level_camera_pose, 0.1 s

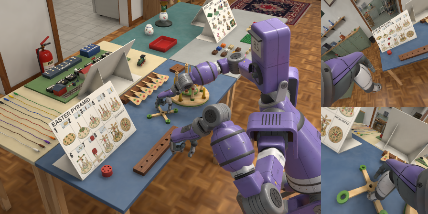R 13 1137 1567, -9 98 -15, -91 -2 41, 31, tips 15 15 125, 15 77 126, 7 43 74, -10 40 66. L 75 825 885, 0 100 0, 97 0 -26, 24, tips 15 -19 124, 15 -75 126, 6 -43 74, -10 -40 66. Base. Camera 1167, 0 58 81, 100 0 0
R503784642491598485409498541031t500500500i500500500m500500500r500500500 L519706471500600500597500474024t500500500i500500500m500500500r500500500 B500500500

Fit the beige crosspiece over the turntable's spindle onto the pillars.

R503788641490598486409497541025t500504500i500494500 Li500500499
